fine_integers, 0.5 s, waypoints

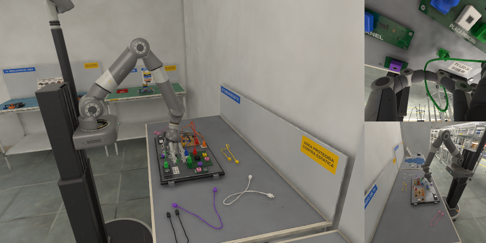R 428 -25 67, -29 -19 -94, 40 -92 7, 0, tips 0 -13 158, 30 122 159, 0 7 160, -30 118 163. Base. Camera 302 -1188 739, 18 92 -36, 98 -21 -6
42801,-2459,6744,29072,5823,-4877,0,0,-1302,15816,3034,12189,15910,0,709,15980,-3034,11844,16256,0,0,0

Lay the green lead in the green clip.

42981,-2567,7682,29067,5834,-4876,48,0,-686,15469,3034,12588,15535,0,-346,15384,-3034,11874,16186,1,-1,-1
